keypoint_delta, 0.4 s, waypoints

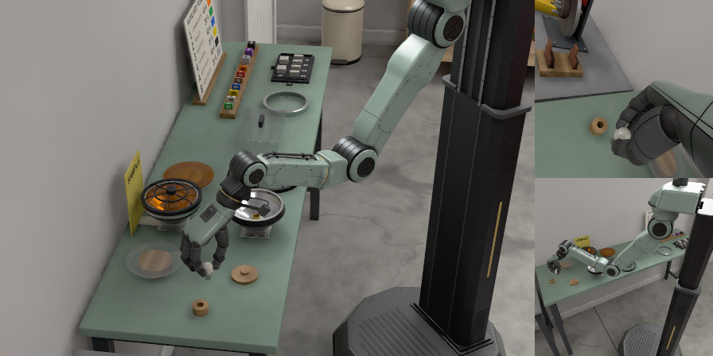R -154 1299 1585, -1 100 -1, -86 -1 -51, 17, tips 20 39 149, 28 75 150, 5 76 150, -16 70 145. Base. Camera 1404, 0 55 84, 100 1 0

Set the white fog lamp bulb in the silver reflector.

R537476591490499492514499511t503525491i499486496m500491496r500500500 B500500500
